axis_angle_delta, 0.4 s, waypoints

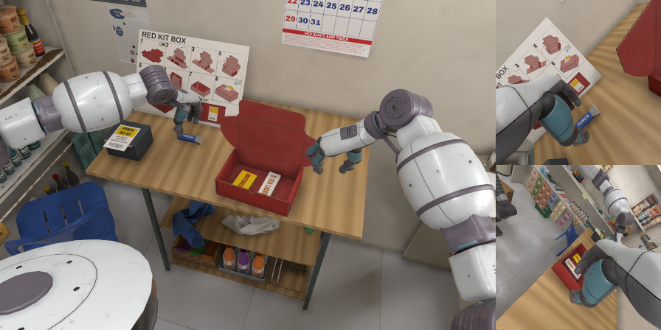R 780 -288 1021, 23 3 -97, -17 99 0, 40, tips 21 27 154, 30 88 155, 6 88 155. L 936 200 917, 0 11 -99, -98 18 2, 60, tips 21 -18 153, 30 -98 155, 6 -98 154. Base. Camera 75 -253 1720, 67 18 -72, 28 -96 2

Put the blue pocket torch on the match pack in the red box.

right position: 0.0 0.0 0.0; gripper: 4.0; thumb: 0.0 0.0 0.0; index: 0.0 0.0 0.0; middle: 0.0 0.0 0.0
left position: 2.9 1.2 -0.9; rotation: 0.15 -0.07 0.99 12.3; gripper: 6.0; thumb: 0.0 0.0 0.0; index: 0.0 0.0 0.0; middle: 0.0 0.0 0.0
base: 0.0 0.0 0.0
